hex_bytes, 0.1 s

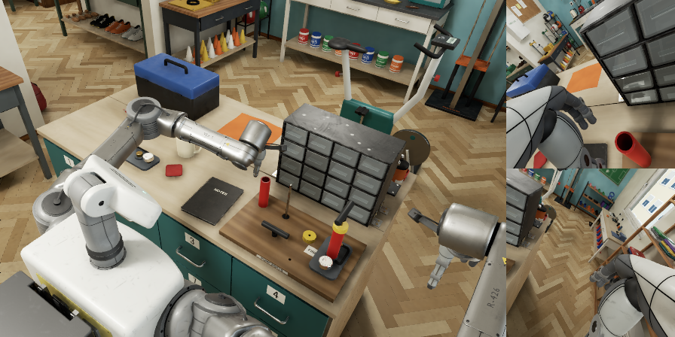R 456 664 494, -1 100 0, 81 1 59, 104, tips 9 -10 133, 25 112 135, 7 113 135, -11 113 131. L 61 832 1014, 0 100 0, -1 0 -100, 53, tips 13 -16 134, 26 -86 136, 7 -86 135, -11 -43 71. Base. Camera 1026, 4 64 77, 100 -6 0

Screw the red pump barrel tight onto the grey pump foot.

80080080080080080000080080080080080080080080080080080080084E8237F28078047E57C9800800800800800800800800800800800800800800800
